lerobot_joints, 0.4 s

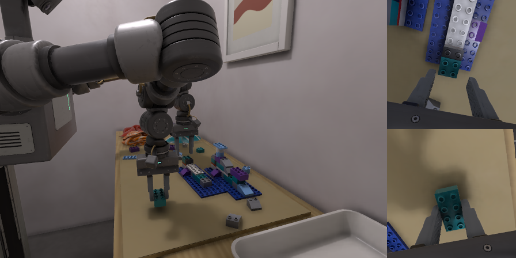R joints 103 28 -115 133 -69 -4 106, 389 -200 53, 0 0 -100, -100 9 0, 30. L joints 105 5 -114 87 -68 16 -92, 543 60 86, 0 0 -100, -100 -9 0, 49. Torso joints 657. Base. Camera 302 -756 361, 32 92 -20, 94 -33 -1
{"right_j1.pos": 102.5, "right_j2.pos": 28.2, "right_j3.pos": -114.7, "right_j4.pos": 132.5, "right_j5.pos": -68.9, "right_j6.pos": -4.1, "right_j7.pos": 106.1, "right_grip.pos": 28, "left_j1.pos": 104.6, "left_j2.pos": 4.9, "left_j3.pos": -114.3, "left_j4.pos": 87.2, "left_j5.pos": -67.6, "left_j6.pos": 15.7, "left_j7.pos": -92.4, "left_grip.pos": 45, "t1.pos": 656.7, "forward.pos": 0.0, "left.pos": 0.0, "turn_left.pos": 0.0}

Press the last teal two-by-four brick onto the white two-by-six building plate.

{"right_j1.pos": 104.2, "right_j2.pos": 17.9, "right_j3.pos": -112.0, "right_j4.pos": 114.8, "right_j5.pos": -68.6, "right_j6.pos": 5.2, "right_j7.pos": 96.2, "right_grip.pos": 1, "left_j1.pos": 106.5, "left_j2.pos": 19.2, "left_j3.pos": -111.7, "left_j4.pos": 106.7, "left_j5.pos": -70.2, "left_j6.pos": 10.6, "left_j7.pos": -66.9, "left_grip.pos": 45, "t1.pos": 658.7, "forward.pos": 0.0, "left.pos": 0.0, "turn_left.pos": 0.0}
